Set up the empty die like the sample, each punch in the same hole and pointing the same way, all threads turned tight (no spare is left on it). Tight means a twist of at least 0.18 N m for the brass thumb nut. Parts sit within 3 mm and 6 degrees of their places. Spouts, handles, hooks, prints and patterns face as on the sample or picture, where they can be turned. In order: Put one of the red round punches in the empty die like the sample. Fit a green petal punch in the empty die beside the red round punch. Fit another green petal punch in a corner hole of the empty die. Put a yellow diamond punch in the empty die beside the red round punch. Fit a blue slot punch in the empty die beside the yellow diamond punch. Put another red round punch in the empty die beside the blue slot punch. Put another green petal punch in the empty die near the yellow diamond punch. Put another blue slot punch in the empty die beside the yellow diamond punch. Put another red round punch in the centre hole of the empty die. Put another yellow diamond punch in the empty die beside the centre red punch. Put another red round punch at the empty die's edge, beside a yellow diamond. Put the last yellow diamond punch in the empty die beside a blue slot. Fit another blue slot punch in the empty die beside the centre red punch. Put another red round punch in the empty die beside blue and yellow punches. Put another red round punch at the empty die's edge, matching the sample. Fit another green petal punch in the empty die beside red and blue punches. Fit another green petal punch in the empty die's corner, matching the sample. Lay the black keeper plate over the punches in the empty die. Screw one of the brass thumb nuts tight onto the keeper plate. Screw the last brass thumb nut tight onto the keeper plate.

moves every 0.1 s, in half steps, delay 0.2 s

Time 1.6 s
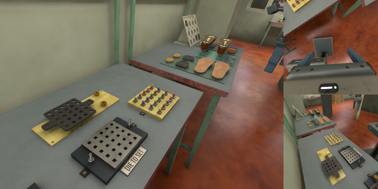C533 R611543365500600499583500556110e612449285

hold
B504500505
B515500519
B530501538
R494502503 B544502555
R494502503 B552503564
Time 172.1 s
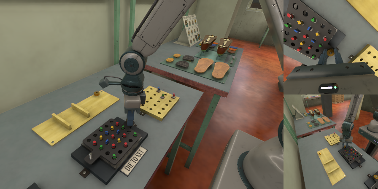C533 R500602358501600500492500600023e547471346

R501500499500606500500
R501500499500616500500
R501500499500616500500
R501500499500616500500
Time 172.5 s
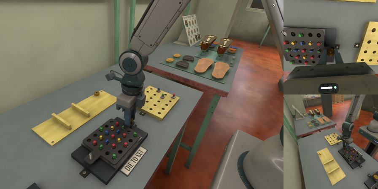C533 R500602358501600500552499585023e544470341

R501500499500616500500
R501500499500616500500
R501500499500616500500
R500500500500618500500e479500472
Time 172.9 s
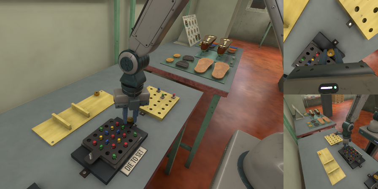C533 R500602358501600500599499517023e539469333

R500500500500618500500
R500500500500616500500
R500500500500466500500
hold
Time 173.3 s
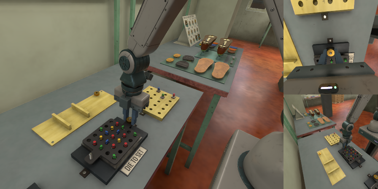C533 R500602358501600500578499438023e534469327

hold
hold
hold
R500500500500508500500
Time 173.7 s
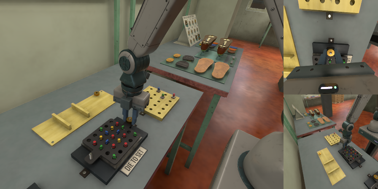C533 R500602358501600500591499459023e535469328

R500500500500516500500
R500500500500520500500
R500500500500520500500
R500500500500516500500
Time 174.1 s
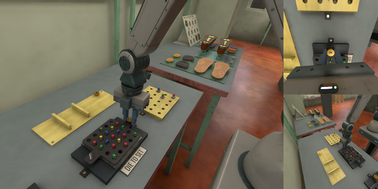C533 R500602358501600500588499453023e535469328

R500500500500510500500
R500500500500498500500
hold
hold
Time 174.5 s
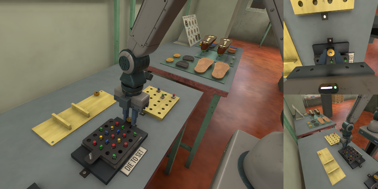C533 R500602358501600500584499446023e534469327

hold
hold
R500500500500506500500
R500500500500512500500
R500500500500514500500
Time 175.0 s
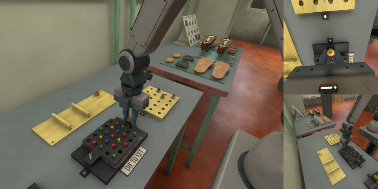C533 R500602358501600500585499447023e534469327

R500500500500514500500
R500500500500512500500
hold
hold
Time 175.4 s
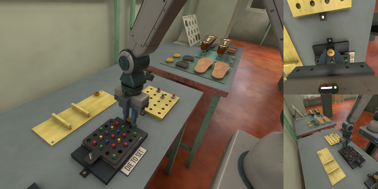C533 R500602358501600500580499440023e534469326

R500500500500502500510
hold
hold
hold
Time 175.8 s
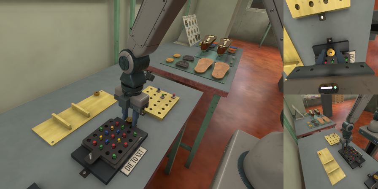C533 R500602358501600500579499439033e534469326

R500498500
R500490500
R500480503500500500509
R492470512
R481464523500498500500
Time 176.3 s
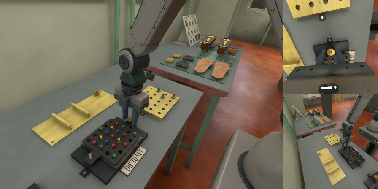C533 R500601358501600500579499439033e534468326

R466470540500484500500
R458484551500466500500
R451496558500442500500
R451502558500420500500
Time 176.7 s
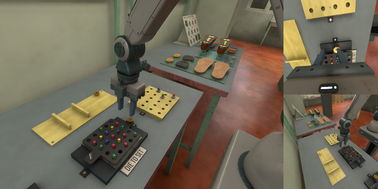C533 R495594364501600500584499445042e536467326

R451502558500406500500
R451502558500398500500
R450504560501394501500
R451504558501394501500
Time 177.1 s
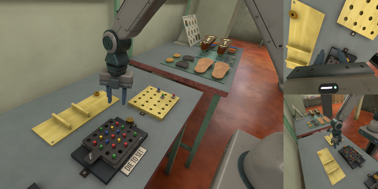C533 R485594376501600500600499501042e533473336

R451502558500396500500
R451502558500396500500
R450502560501394501500
R453502560501394501500
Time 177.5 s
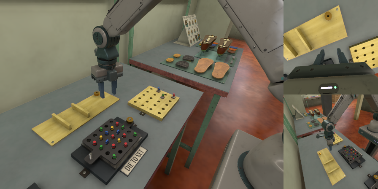C533 R474595388501600500571499570042e532482348

R453504560500394500500
R453506557500396500500
R459510550500402500500
R468512541500414500500
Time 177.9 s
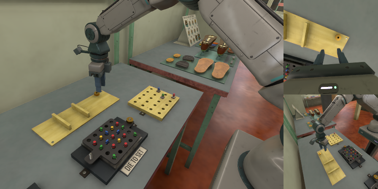C533 R464596401501600500502500600042e531495359

R478514526500438500500
R486514515501460501500
R495508506501480501500
R499502501
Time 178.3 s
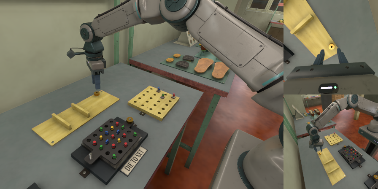C533 R458598408502600500450501587042e528508366

hold
hold
R501506499
R501514499
R501526501
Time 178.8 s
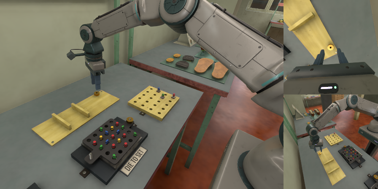C533 R457599409501600500445500584042e527510366

R501536501
R500540500
R500536500
R500528500
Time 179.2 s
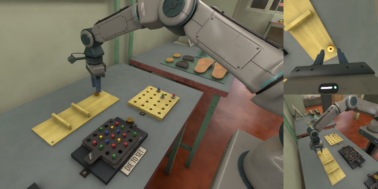C533 R458604409501600500445500584042e527512367

R501518501
hold
R500502500
hold
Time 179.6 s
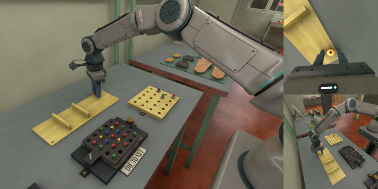C533 R458610409501600500445500584042e526515367

hold
R501500499500500500460
R501500499500500500460
R500500500500500500472
hold
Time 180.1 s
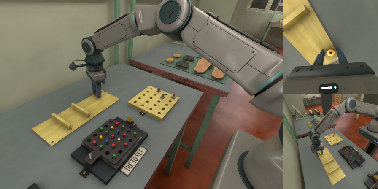C533 R458611409501600500445500584028e526516367

R500494500
R500484500
R500468500499498501500
R500450500500494500500
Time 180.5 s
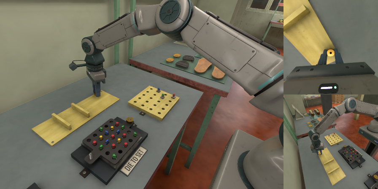C533 R458610409501600500445500584023e526515367

R504438487500482500500
R507430463500464500500e527442492
R513440436500442500500
R518464413501422499500
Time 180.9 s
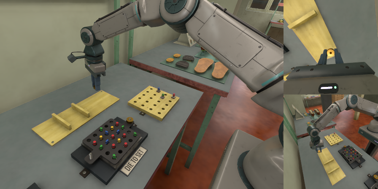C533 R458599407501600500438500578023e528510366

R519488397501408499500
R519496392500404500500
R520498393499402499500
R521498394499402499500
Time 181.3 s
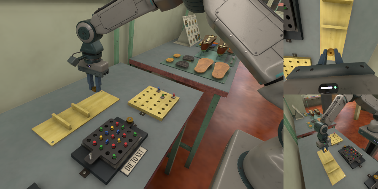C533 R462593388501600502405500531023e535496363

R520500393500402500500
R520500393500404500500e518478495
R520500393499404499500
R520498393499402499500
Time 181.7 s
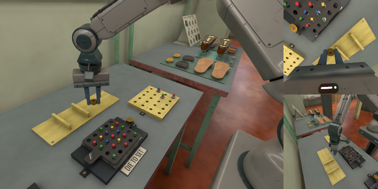C533 R466593366500600502408501461023e540488360

R521498394500402500500
R523498393500402500500
R522500397499408499500
R518502405499416499500
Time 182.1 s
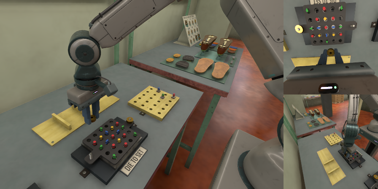C533 R470593344500600502456502410023e541485359

R515506419499434499500
R513510433499458499500
R510514454499478499500
R506516473
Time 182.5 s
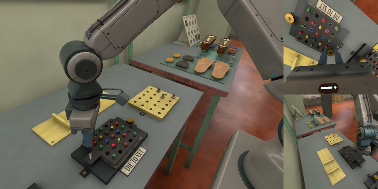C533 R474593325501600501510501400023e539484357

R502514489
hold
hold
hold
